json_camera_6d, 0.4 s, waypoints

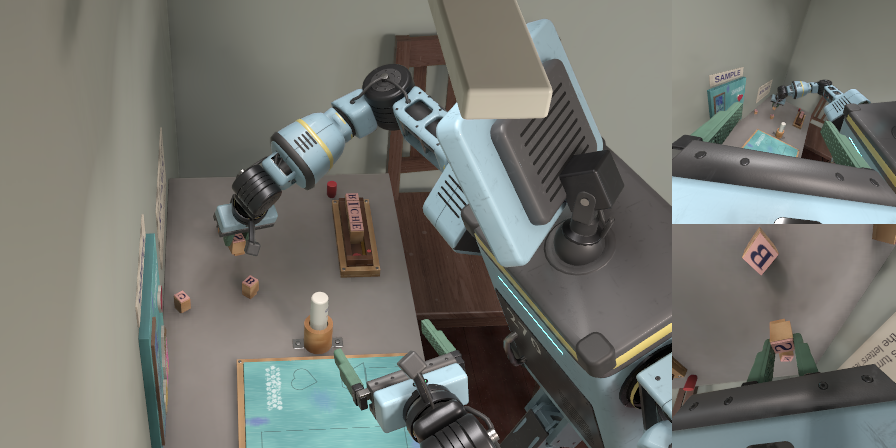R -199 27 2150, -26 43 86, -91 19 -37, 26. L 62 153 1354, -37 -49 79, 93 -29 25, 110. Base. Camera 1550, 4 -74 -67
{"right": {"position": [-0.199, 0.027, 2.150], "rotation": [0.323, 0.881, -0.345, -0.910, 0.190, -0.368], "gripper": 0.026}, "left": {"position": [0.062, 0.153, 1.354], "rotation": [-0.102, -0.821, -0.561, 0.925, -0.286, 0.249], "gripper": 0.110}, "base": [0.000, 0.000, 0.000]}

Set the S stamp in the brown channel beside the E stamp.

{"right": {"position": [-0.162, 0.007, 2.134], "rotation": [-0.196, 0.763, -0.616, -0.898, -0.391, -0.200], "gripper": 0.018}, "left": {"position": [0.063, 0.153, 1.354], "rotation": [-0.102, -0.821, -0.561, 0.925, -0.286, 0.250], "gripper": 0.110}, "base": [0.000, 0.000, 0.000]}
